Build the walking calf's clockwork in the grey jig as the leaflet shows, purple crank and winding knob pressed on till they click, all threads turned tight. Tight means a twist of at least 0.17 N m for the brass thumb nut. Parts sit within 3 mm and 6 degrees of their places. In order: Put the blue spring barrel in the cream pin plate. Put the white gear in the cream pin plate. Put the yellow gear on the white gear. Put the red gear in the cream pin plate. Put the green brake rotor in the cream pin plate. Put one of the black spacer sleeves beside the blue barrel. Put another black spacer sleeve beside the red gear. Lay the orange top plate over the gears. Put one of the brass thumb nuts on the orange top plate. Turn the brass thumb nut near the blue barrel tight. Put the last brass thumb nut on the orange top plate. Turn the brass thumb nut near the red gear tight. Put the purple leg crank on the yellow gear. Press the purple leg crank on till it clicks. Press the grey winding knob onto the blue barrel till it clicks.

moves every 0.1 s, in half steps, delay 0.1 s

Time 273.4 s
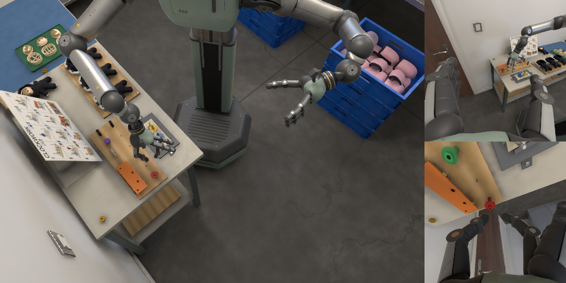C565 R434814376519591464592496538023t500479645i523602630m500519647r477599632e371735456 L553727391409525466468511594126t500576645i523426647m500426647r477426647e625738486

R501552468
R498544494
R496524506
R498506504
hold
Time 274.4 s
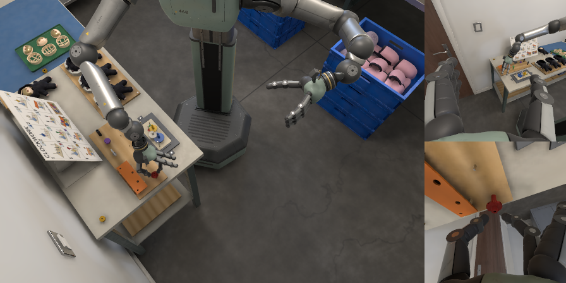C565 R435826367518591463592497538023t500479645i523602630m500519647r477599632e378740452 L553727391409525466468510594126t500576645i523426647m500426647r477426647e625738486

hold
R498500502
R498508502
R498516504
R498516504
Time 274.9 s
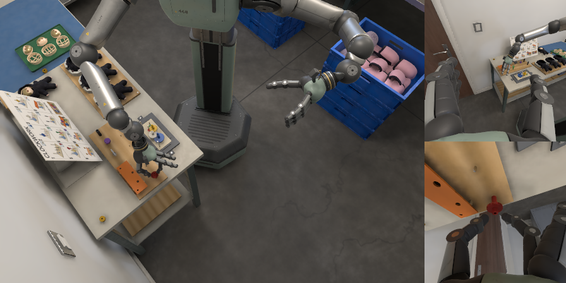C565 R435828367518591463592497538023t500479645i523602630m500519647r477599632e379740452 L553727391409525466468510594126t500576645i523426647m500426647r477426647e625738486

R498514504t500502500m500497500r500503497
Rt500505500m500494500
Rt500505500
Rt500505500m500494500
Rt500505500m500494500
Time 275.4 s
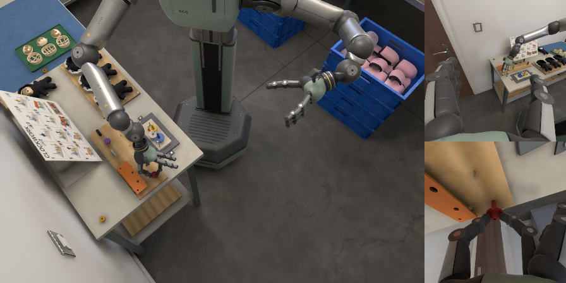C565 R435830367518591463592497538014t500483645i523602630m500515647r477598633e379741452 L553727391409525466468510594126t500576645i523426647m500426647r477426647e625738486

R498500502t500505500m500498499
Rt500502499m500494497
Rt500504498i500497502m500489495r500502498
Rt500507496i500494505m500484493r500498501
R498498502i500494505r500496504
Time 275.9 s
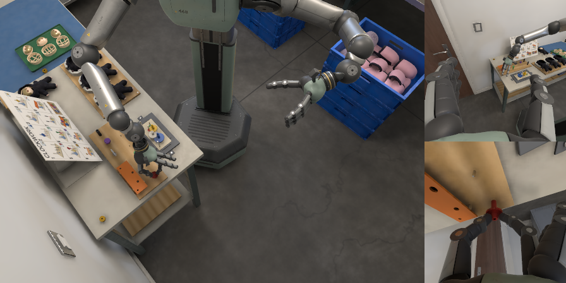C565 R435830367519591463592497538012t500485645i523600631m500514647r477598634e379741452 L553727391409525466468510594126t500576645i523426647m500426647r477426647e625738486

R498486502t500506497i500494505m500486494r500495504
R498470502t500504499i500494505m500490497
R496450504t500503499i500493505m500492497r500499501
R494436514500498500500i500496503r500501499
R493436542500494500500i500500499m500492497
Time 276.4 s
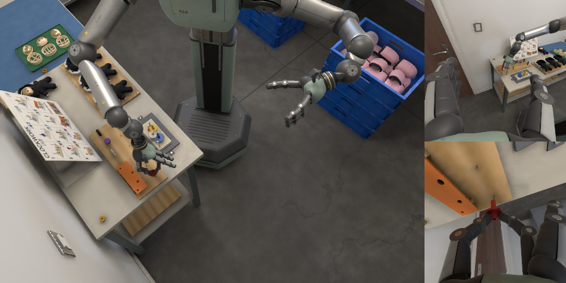C565 R435821369519591463592497539012t500485645i523591639m500514647r477592638e376738453 L553727391409525466468510594126t500576645i523426647m500426647r477426647e625738486

R486448570500492500500i500500499m500491497e449472538
R481466589500490500500i500499500
R477480599500488498500t500505498i500495503m500490496
R477488603500486498500t500506498i500494503m500489495r500502499
R477488603500486500500i500493504m500487495r500501499
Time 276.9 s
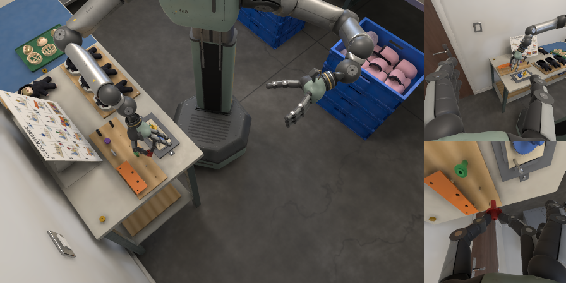C565 R430812392523591464588497548011t500485645i523587640m500514647r477590639e361732468 L553727391409525467468510594126t500576645i523426647m500426647r477426647e625737486

R479488601500486500500t500507497i500494503m500486494r500499500
R479488601500486500500t500508497i500495503m500485494
R479490603500486500500i500495503r500495503
R479494599500488498500r500493504
R483512579500490498500t500507497i500497501m500487494r500493504
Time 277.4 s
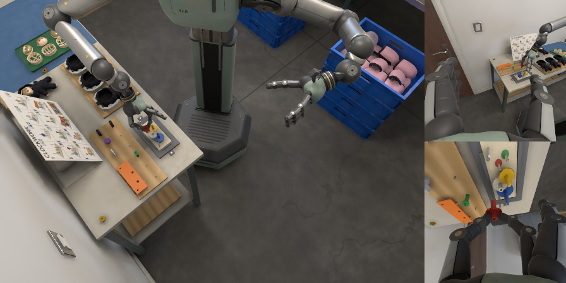C565 R424809419527590467581497558011t500485645i523579644m500514647r477586641e350726490 L553727391409525467468510594126t500576645i523426647m500426647r477426647e625737486

R488534552502492500500t500506498m500488495
R493542526t500504499i500502499m500492497
R496536508i500506497r500501499
R500520502i500507497r500503498
Ri500507497r500505497
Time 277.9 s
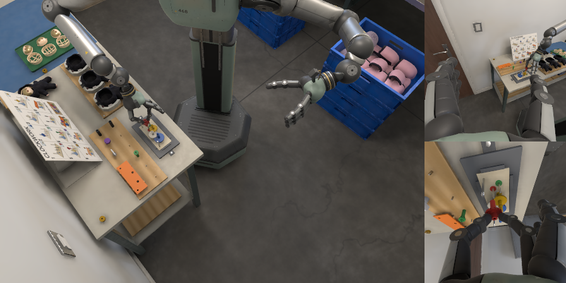C565 R423818426528591469579497561011t500484645i523582643m500513647r477583643e349727495 L553727391409525466468510594126t500576645i523426647m500426647r477426647e625737486

hold
hold
Ri500501499r500502499
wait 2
R500500500502500496500
R500504500502500494500
